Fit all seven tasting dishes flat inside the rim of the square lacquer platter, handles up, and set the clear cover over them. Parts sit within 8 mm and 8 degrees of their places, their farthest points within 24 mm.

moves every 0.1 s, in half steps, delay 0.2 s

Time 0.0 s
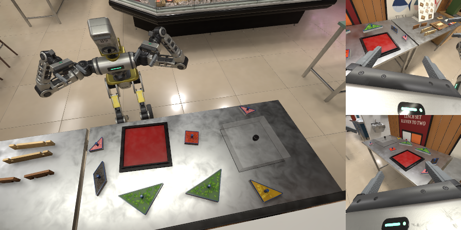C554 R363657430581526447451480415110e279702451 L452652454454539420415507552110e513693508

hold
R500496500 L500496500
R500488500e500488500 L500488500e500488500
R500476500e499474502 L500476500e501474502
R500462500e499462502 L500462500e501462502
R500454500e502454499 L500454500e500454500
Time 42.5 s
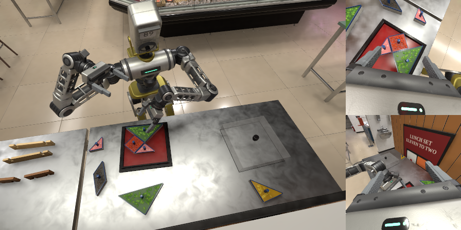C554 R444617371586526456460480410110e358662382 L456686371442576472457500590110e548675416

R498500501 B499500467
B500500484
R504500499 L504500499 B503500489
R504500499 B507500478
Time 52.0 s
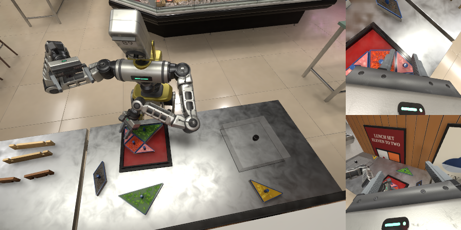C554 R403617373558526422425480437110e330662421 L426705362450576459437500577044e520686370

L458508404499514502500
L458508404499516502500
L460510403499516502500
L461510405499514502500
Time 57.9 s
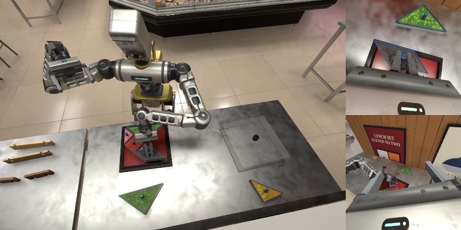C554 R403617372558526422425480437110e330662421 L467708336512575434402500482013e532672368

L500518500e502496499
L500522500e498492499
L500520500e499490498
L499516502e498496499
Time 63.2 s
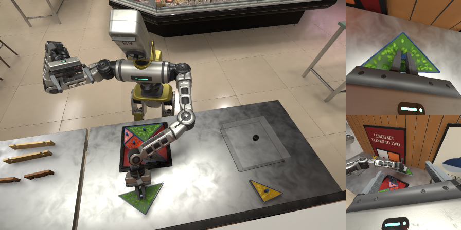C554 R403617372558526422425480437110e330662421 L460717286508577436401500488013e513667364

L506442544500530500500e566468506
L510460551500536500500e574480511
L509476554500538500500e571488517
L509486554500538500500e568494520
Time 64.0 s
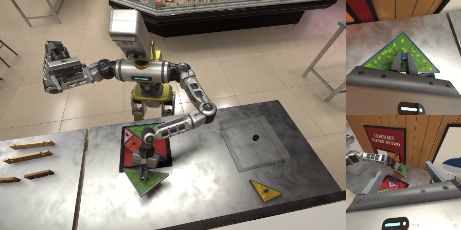C554 R403617372558526422425480437110e330662421 L463699304481576438404500529013e538657369

L509498556500536500500
L509498556500536500500
L509498556500538500500
L510498557500538500500
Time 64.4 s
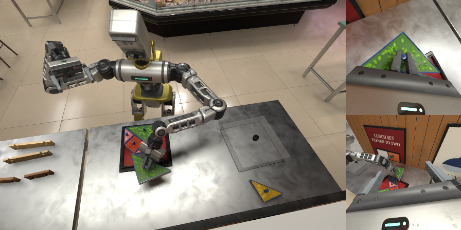C554 R403617372558526422425480437110e330662421 L465698317465576446417500555013e550658375

L510498557500536500500
L512500557500536500500
L512500557500536500500e536496532
L512500559500536500500
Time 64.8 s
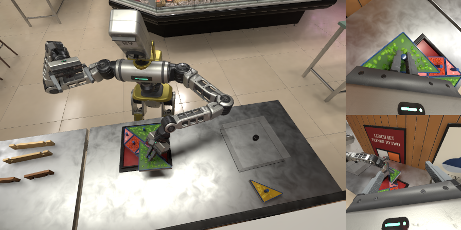C554 R403617372558526422425480437110e330662421 L467698329451576458436500577013e560659382

L512498559500538500500
L512502557500538500500
L512504557500536500500
L512508559500536500500
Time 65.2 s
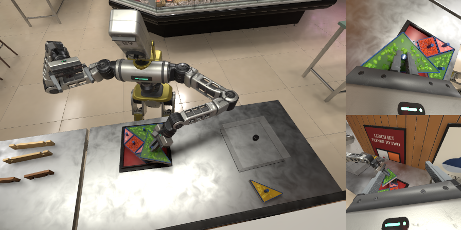C554 R403617372558526422425480437110e330662421 L470698342441576474460500592013e567659389

L512512559500536500500
L512520551500534500500
L512526542500528500500
L508528527500518500500
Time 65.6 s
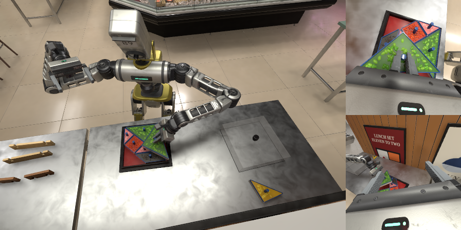C554 R403617372558526422425480437110e330662421 L472701355436576492487500599013e571661394

L504526513500508500500
L502516506
hold
hold
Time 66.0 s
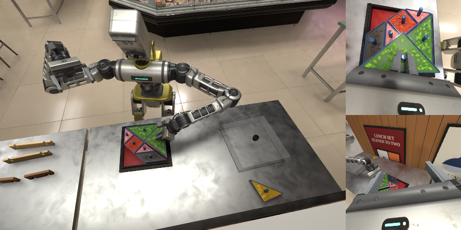C554 R403617372558526422425480437110e330662421 L474707362435576501502500600013e572664397

hold
L500502500
L500508500500502500500
L500512500
L500512500
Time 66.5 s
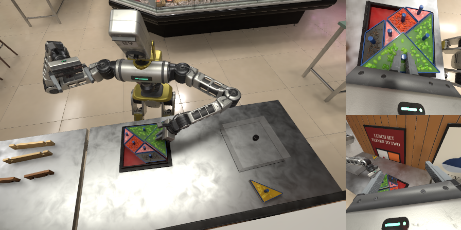C554 R403617372558526422425480437110e330662421 L474708362436576501502500600013e572664397

L500516500
L500520500
L500520500
L501516502
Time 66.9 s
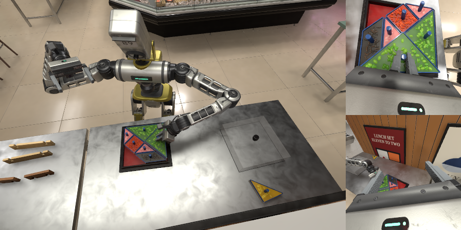C554 R403617372558526422425480437110e330662421 L474711362436577502503500600013e572665397

L501512502
L500508500
hold
hold
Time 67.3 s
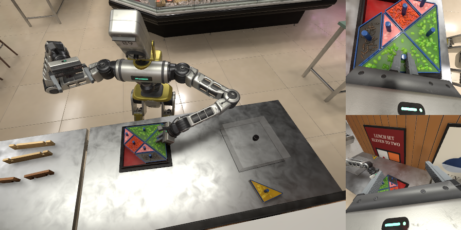C554 R403617372558526422425480437110e330662421 L474715362436577502503500600013e572667397

L500500500500500500531
hold
hold
hold
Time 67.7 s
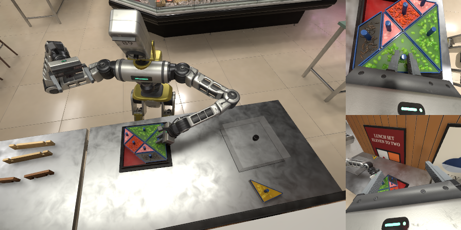C554 R403617373558526422425480437110e330662421 L474716362436576502503500600037e572667397

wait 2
L504488501e502486501
L510472499
L523456494500496500500
L540450487500488500500
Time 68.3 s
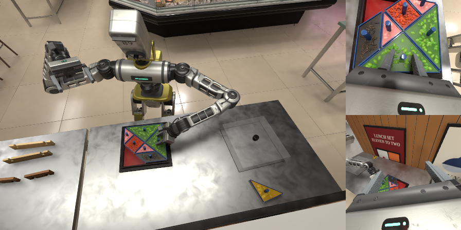C554 R403617372557526422425480437110e330662421 L474715362436576502503500600044e572666397

L559460475500478500500
L573474465501470502500
L580486459501468502500
L580494459500466500500
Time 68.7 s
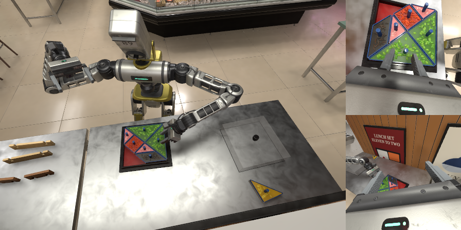C554 R403617373558526422425480437110e330662421 L483705359436577496493500600044e577662404

L578498459498466501500
L579500457499464502500
L580502459501464502500
L580502459500466500500
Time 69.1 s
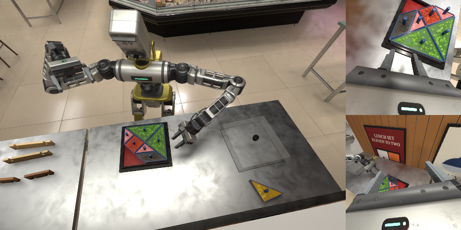C554 R403617373558526422425480437110e330662421 L501703350438576479468500595044e582660416

L580500459498466501500
L582500458498466501500
L582500460500464500500
L580500461500464500500
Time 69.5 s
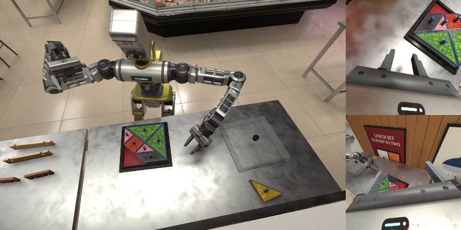C554 R403617372558526422425480437110e330662421 L519703341445575463444500583044e584659424

L582500460498466501500
L582500460498466501500
L582502460498464501500
L582500460498464501500
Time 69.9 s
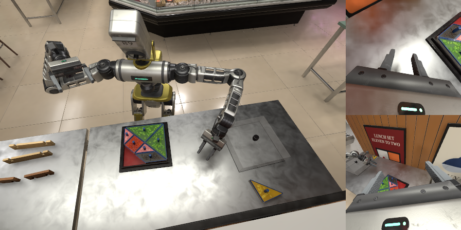C554 R403617373558526422425480437110e330662421 L537703332456574449424500565044e584658428

L583500462500464500500
L583500462500466500500
L583500462498466499500
L583500462498464499500
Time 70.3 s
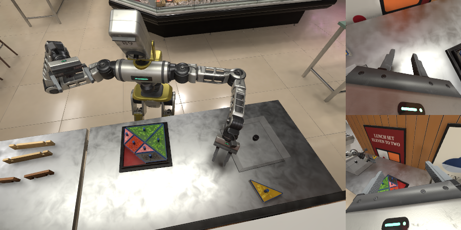C554 R403617373558526422425480437110e330662421 L556704323472574439409500542044e584658427

L583500462498464501500
L583500462498466501500
L583502464498466499500
L584502466499464498500e493500467
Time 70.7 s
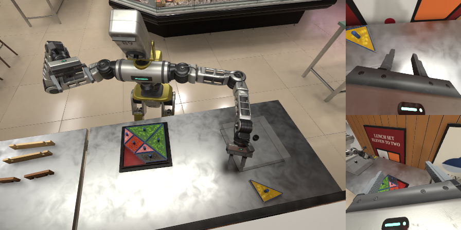C554 R403617373558526422425480437110e330662421 L574704314489573432401500516044e584659424

L584506466500464500500e491500459
L582508465498466501500e488502456
L574514469498470499500
L561516474499474498500
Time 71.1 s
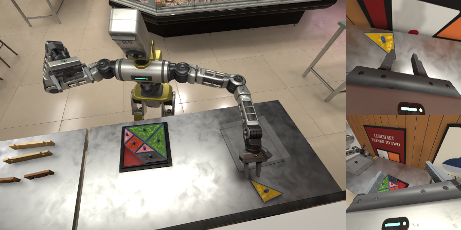C554 R403617373557526422425480437110e330662421 L593704307507572431401500489044e582660416

L545516483499480498500
L528514490499488498500
L513508496500494500500
L504502499500498500500
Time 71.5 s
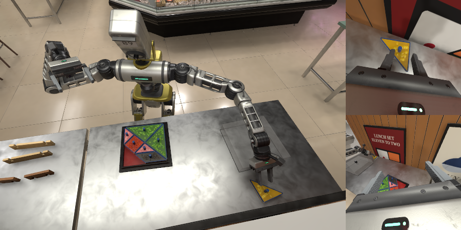C554 R403617372557526422425480437110e330662421 L607708301521572434405500470044e578662407

hold
hold
L504510491
L507522481
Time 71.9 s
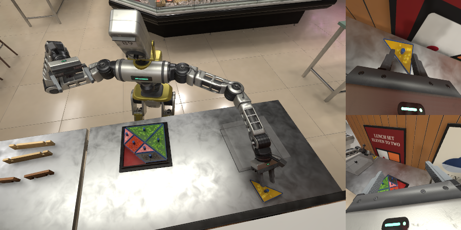C554 R403617373558526422425480437110e330662421 L609709300523572434406500467044e578662406

L507534473
L508542471
L508536477
L504526486
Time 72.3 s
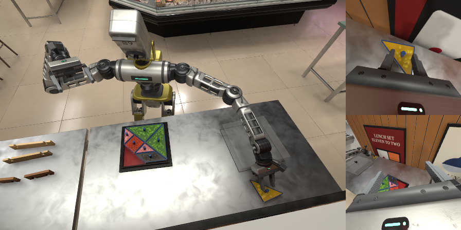C554 R403617373558526422425480437110e330662421 L610714296523572434406500467044e575664401

L503514495
hold
hold
L500498500500500500460
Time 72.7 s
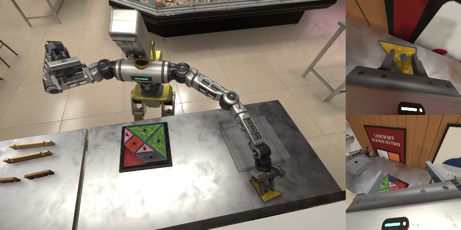C554 R403617372558526422425480437110e330662421 L611719293523572434406500467044e570668395

L500498500500500500460
L500500500500500500464
L500500500
hold
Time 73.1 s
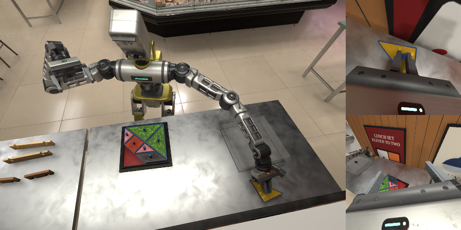C554 R403617373558526422425480437110e330662421 L611719293523572434406500467013e570668395

hold
L500486500
L500468500
L498444501
L487426504
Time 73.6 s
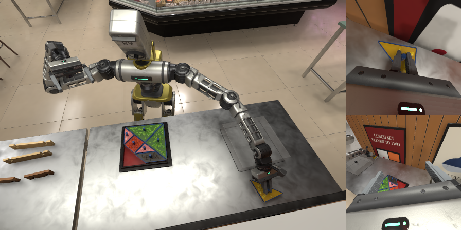C554 R403617372557526422425480437110e330662421 L611717293523572434406500467013e571667395

L459426509500502500500
L430436517500504500500
L409458523500504500500
L399478524500504500500
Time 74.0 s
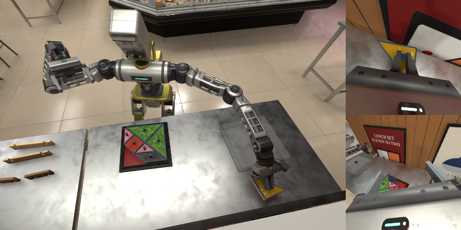C554 R403617372558526422425480437110e330662421 L605703295522572434405500468013e574661400

L392492524500504500500
L391498524500504500500
L391500526501506502500
L393502526501506502500
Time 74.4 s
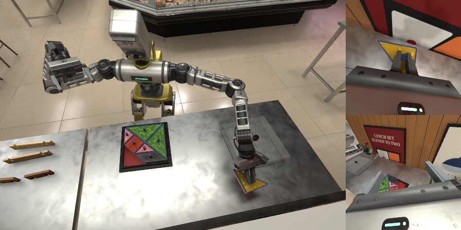C554 R403617372558526422425480437110e330662421 L582698300521572433404501471013e579659408

L393502526e500496494
L391502524500504500500e494494485
L391500524500506500500
L393500526501506502500
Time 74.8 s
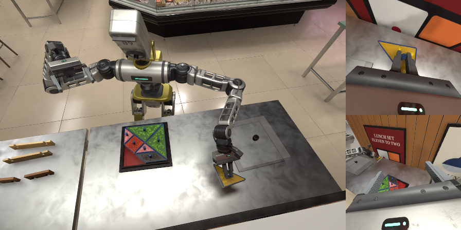C554 R403617372558526422425480437110e330662421 L559698306519572433404500473013e579659409

L393500526501506502500
L395500525500504500500
L395500525500504500500e469498448
L392500524500504500500e464496446
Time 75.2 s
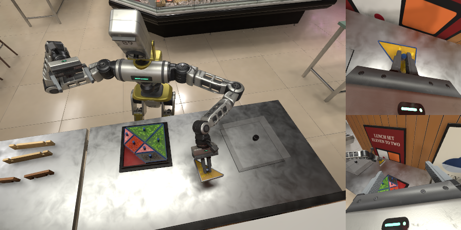C554 R403617372557526422425480437110e330662421 L535698312516572432403500478013e576659403

L393498526500506500500e457498442
L393500526e450498439
L395498525500504500500
L395498525500506500500
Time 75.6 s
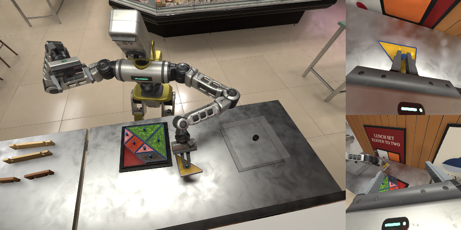C554 R403617372557526422425480437110e330662421 L511698318514572432402500481013e568659391

L393500526
L393500526500504500500
L395500525500506500500e413498450
L395500525501506502500e411496456
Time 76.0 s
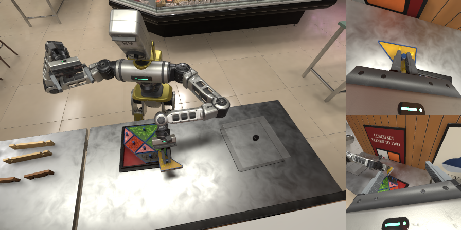C554 R403617372557526422425480437110e330662421 L487698323512572431401500484013e554659377

L395498525501504502500e406496462
L393500526500504500500
L393504526500506500500
L397510527e402494484
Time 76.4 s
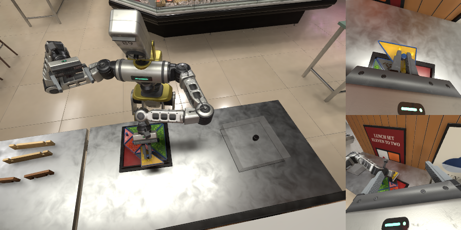C554 R403617372557526422425480437110e330662421 L464698329509572431401500487013e534659367

L413522522498504501500e415488493
L430532517498504501500e431500499
L459534509
L485530504
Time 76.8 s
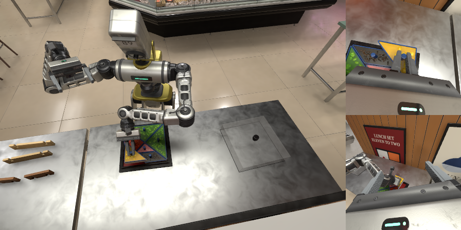C554 R402617373557526422425480437110e330662421 L442702334507572430400500490013e512658364

L496516501
hold
hold
hold
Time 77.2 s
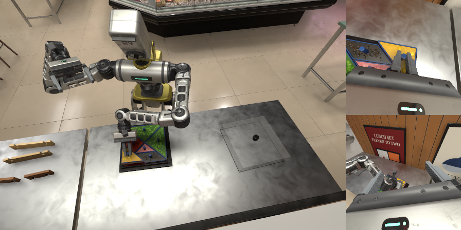C554 R403617372558526422425480437110e330662421 L439707335506572430400500491013e506661364

L500502500
L501508502
L501512502
L500514500
L500518500
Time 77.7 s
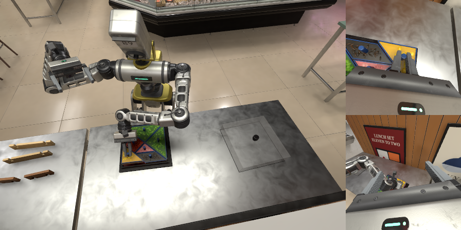C554 R403617372558526422425480437110e330662421 L439709335506572431400500491013e506661364

L500520500
L500520500
L501518502
L499514502
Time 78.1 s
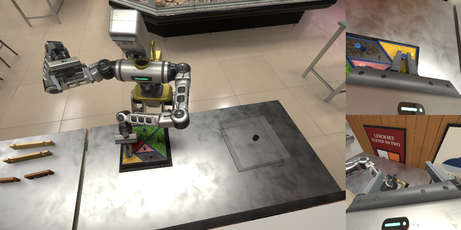C554 R403617372558526422425480437110e330662421 L439713335506572431400500491013e506663364

L498510501
hold
hold
L500500500500500500531
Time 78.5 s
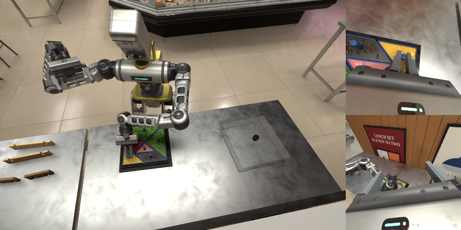C554 R403617372558526422425480437110e330662421 L438716335506572430400500491013e506665364

hold
hold
hold
hold
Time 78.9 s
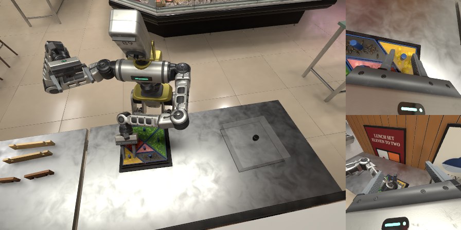C554 R403617373558526422425480437110e330662421 L438716335506571430400500491044e506665364

hold
L501486504500500500518
L502472508
L511456511500498500500
L529446513502494499500e520456497
L561456510502488499500e541446499
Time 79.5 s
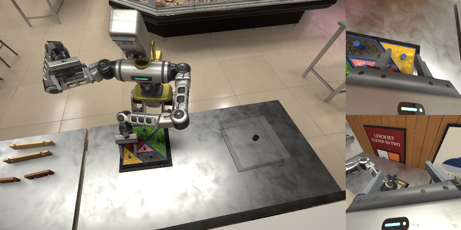C554 R403617372558526422425480437110e330662421 L439713336506572430400500491062e506664364

L593470505502482499500e565462503
L606484501502478501500e577464508
L608492501504478501500e579470513
L608496501504478499500e582484519
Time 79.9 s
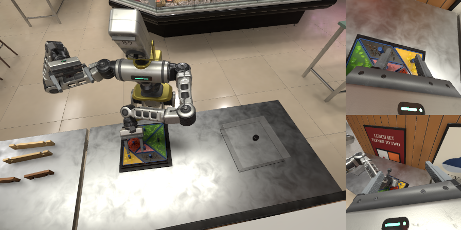C554 R402617373558526422425480437110e330662421 L451703338512572432402500482062e515655364

L608498501502478499500e586494524
L608498501502478501500
L607496503502480501500
L607496505502480499500
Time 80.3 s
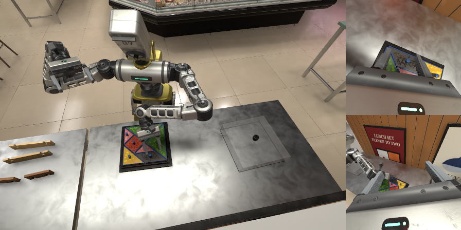C554 R403617372558526422425480437110e330662421 L476702338523574436406500466062e534650368

L607496505504478499500
L606496508504478501500e576500556
L607496510502480501500e574496564
L607496510502480501500
